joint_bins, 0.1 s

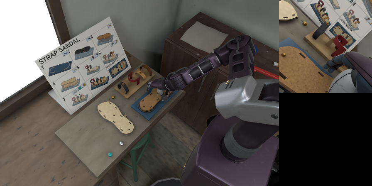R joints 74 80 -113 124 20 -50 86, 397 -309 52, -1 -1 -100, 99 -15 -1, 76, tips 13 -5 105, 20 83 105, 6 84 105, -8 34 55, -18 33 50. Torso joints 734. Base. Camera 137 290 960, 30 -50 -81, -84 -54 3

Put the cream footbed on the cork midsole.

131 128 129 129 134 132 117 241 128 128 128 128 128 128 128 128 128 128 128 128 128 128 128 128 128 128 128
